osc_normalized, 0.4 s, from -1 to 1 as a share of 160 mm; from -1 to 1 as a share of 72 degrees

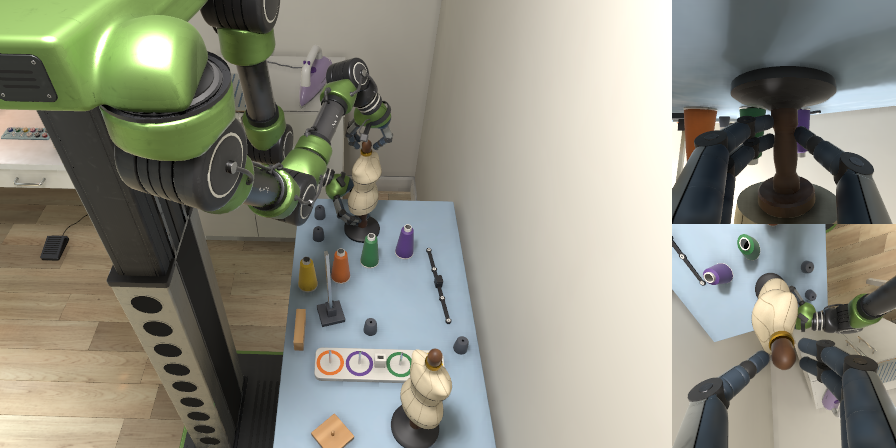R 330 376 1116, -7 26 -96, -98 16 11, 31, tips 0 -25 145, 12 24 146, -12 24 146. L 325 380 830, 59 -67 -45, 78 62 11, 19, tips 0 19 145, 12 -19 145, -12 -15 146. Base. Camera 281 -705 1977, -2 68 -74, 100 3 0

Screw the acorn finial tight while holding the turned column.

[0.007, 0.012, 0.000, 0.002, 0.001, 0.547, 0.68, 0.000, 0.038, -0.001, 0.000, -0.040, 0.000, 0.000, -0.043, 0.001, 0.000, 0.000, 0.000, 0.000, 0.000, 0.000, 0.94, 0.000, 0.000, 0.000, 0.000, 0.000, 0.000, 0.000, 0.000, 0.000, 0.000, 0.000, 0.000]
